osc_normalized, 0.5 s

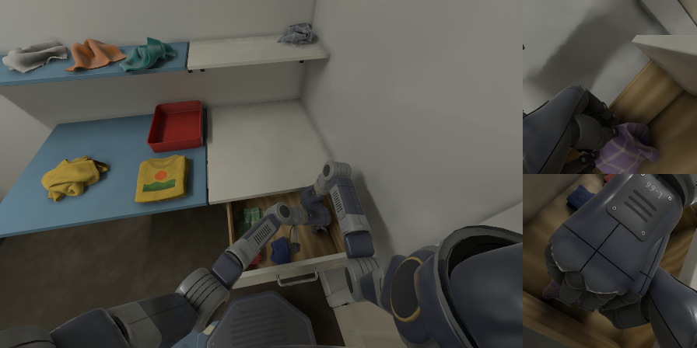R 453 -301 685, 8 -40 -91, 0 92 -40, 0, tips 17 37 124, 21 50 126, 8 50 125, -13 47 122, -28 49 109. L 382 -302 693, 18 -38 -91, 13 92 -36, 0, tips 15 -42 124, 22 -54 126, 4 -48 126, -13 -47 122, -28 -49 109. Base. Head -10 52. Camera 106 -23 1412, 61 -10 -79, -17 -98 -1

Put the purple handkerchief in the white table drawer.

[0.003, 0.127, -0.008, 0.000, 0.000, 0.000, 1.00, 0.000, 0.000, 0.000, 0.000, 0.000, 0.000, 0.000, 0.000, 0.000, 0.000, 0.000, 0.000, 0.000, 0.000, 0.000, 0.003, 0.127, -0.009, 0.000, 0.000, 0.000, 1.00, 0.000, 0.000, 0.000, 0.000, 0.000, 0.000, 0.000, 0.000, 0.000, 0.000, 0.000, 0.000, 0.000, 0.000, 0.000, 0.000, 0.000, 0.000, 0.000, 0.000]
